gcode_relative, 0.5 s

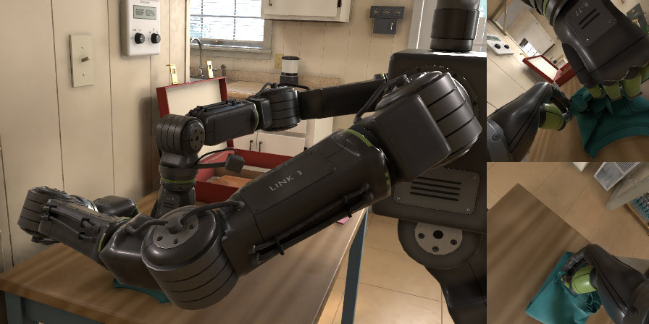R 401 141 69, 0 -53 -85, 1 85 -53, 1, tips 16 42 123, 21 58 125, 4 58 125, -12 54 122, -27 55 110. L 526 147 66, -1 -46 -89, -1 89 -46, 0, tips 15 -46 122, 21 -57 125, 4 -53 124, -12 -51 121, -27 -53 109. Base. Camera 41 814 461, 35 -89 -27, -92 -38 4

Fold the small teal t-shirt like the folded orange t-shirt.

T1 G91 G1 X-5.3 Y11.7 Z-15.0 A0.0 B0.3 C0.0 S0.0
T2 G91 G1 X3.5 Y11.1 Z-13.7 A-0.1 B-0.2 C0.0 S0.0
